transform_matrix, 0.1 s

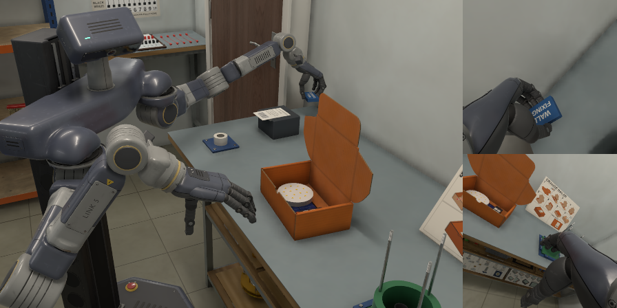R 437 -294 204, 19 10 -98, 85 48 21, 96, tips 15 -12 123, 21 106 124, 4 106 125, -13 107 122, -28 104 102. L 496 701 102, 0 0 -100, -90 -43 0, 40, tips 15 -18 124, 21 -72 125, 4 -73 125, -13 -73 121, -28 -69 109. Base. Camera 659 -975 727, -24 85 -47, 96 28 0
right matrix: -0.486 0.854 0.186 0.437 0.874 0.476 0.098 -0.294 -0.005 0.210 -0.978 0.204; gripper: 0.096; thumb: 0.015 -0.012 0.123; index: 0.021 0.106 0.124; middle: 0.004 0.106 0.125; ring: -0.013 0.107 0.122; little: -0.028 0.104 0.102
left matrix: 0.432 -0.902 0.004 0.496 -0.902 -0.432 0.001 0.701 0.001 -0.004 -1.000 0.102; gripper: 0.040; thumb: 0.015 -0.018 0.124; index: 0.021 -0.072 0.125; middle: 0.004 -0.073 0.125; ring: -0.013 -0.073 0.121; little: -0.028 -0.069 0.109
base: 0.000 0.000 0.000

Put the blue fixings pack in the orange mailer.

right matrix: -0.486 0.854 0.186 0.436 0.874 0.475 0.099 -0.294 -0.004 0.211 -0.977 0.204; thumb: 0.015 -0.013 0.123; middle: 0.004 0.107 0.125
left matrix: 0.440 -0.898 0.001 0.482 -0.898 -0.440 -0.004 0.657 0.004 0.001 -1.000 0.114; gripper: 0.026; thumb: 0.015 -0.032 0.121; index: 0.021 -0.063 0.123; middle: 0.004 -0.071 0.124; ring: -0.013 -0.071 0.121
